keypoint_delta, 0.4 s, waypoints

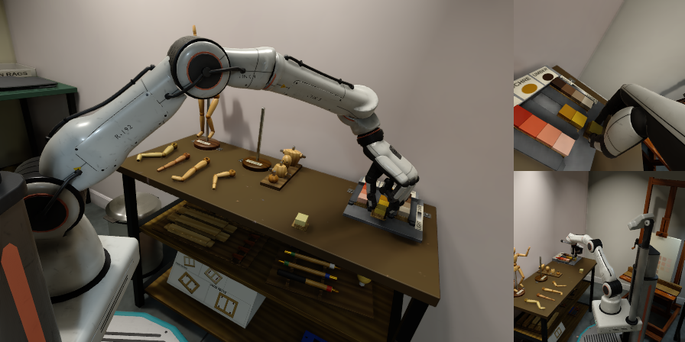R 395 396 691, 0 100 1, 88 0 -48, 11, tips 22 43 176, 23 85 178, 9 64 89, -14 61 79, -31 60 72. Base. Camera 450, 5 43 90, 99 -11 0

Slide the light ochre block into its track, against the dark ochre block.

R506508505510501495491501505t503523493i503478492m500500500r500500500l501500500 B500500500
